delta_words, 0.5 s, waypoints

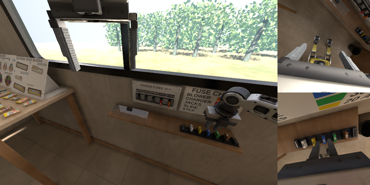R 368 394 315, 4 99 13, 95 0 -33, 26. L -73 48 203, 0 100 0, 99 0 13, 110. Base. Camera 459, 0 51 86, 100 0 0

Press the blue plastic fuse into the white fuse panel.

R right 1 down 3 tipnear 2 tipleft 1 open 1 L right 0
